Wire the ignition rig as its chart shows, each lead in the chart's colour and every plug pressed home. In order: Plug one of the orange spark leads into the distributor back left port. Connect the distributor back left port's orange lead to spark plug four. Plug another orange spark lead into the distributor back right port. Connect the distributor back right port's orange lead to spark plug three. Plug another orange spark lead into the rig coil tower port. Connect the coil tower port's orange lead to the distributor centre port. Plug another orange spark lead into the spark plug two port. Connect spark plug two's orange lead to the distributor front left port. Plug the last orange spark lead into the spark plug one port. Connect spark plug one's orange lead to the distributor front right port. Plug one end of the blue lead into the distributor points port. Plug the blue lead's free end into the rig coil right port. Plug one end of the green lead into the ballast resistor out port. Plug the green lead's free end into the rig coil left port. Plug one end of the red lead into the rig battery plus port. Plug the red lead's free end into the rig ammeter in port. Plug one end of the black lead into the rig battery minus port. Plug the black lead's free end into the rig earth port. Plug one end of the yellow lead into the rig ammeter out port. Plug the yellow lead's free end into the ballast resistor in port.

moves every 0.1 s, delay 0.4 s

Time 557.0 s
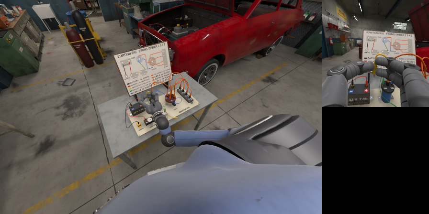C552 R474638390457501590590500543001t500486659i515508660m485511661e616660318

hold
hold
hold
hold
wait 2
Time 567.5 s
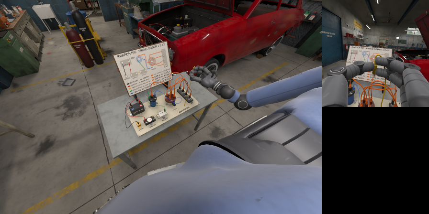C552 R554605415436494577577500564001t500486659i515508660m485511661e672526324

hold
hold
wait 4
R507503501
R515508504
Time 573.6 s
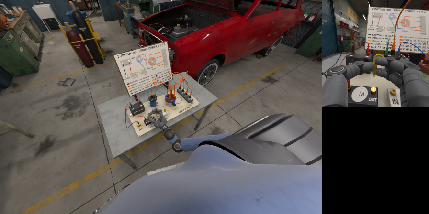C552 R480690389445500583583500555001t500486659i515508660m485511661e628654313

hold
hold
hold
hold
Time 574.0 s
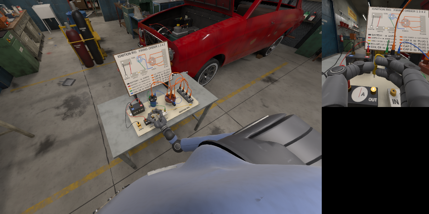C552 R480690389445500583583500555001t500486659i515508660m485511661e628654313

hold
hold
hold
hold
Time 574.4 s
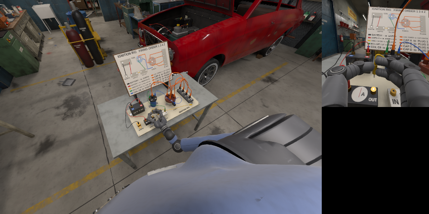C552 R480690389445500583583500555001t500486659i515508660m485511661e628654313

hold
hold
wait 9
R498498497
R494497490
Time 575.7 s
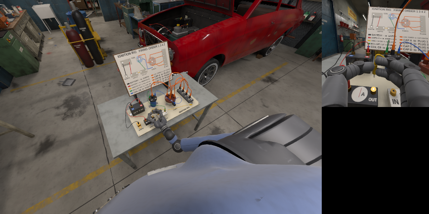C552 R480690389445500583583500555001t500486659i515508660m485511661e628654313

R489496481
R483495470e490512489
R479493463e486516486
R479494464e486516485
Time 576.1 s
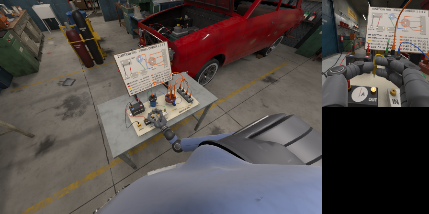C552 R480690389445500583583500555001t500486659i515508660m485511661e628654313

R482494469e487514485
R486495476e490510488
R490497482e493508491
R492498486e495506493
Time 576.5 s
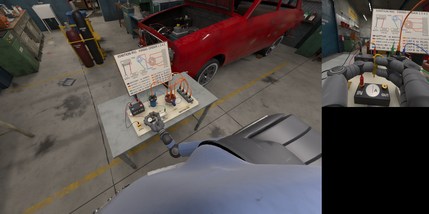C552 R473688379445500583583500555001t500486659i515508660m485511661e624659308

R494497489e496504495
R496497493e498501498
R499498498e500499501
R503500505e504496505
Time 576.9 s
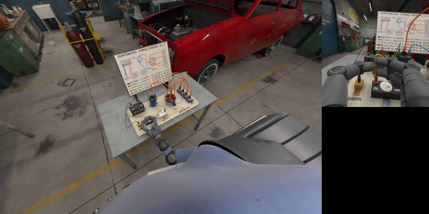C552 R468686369445500584584500555001t500486659i515508660m485511661e619665303

R508501513e508492509
R513502522e513487514
R518503529e516483517
R519504531e517481518
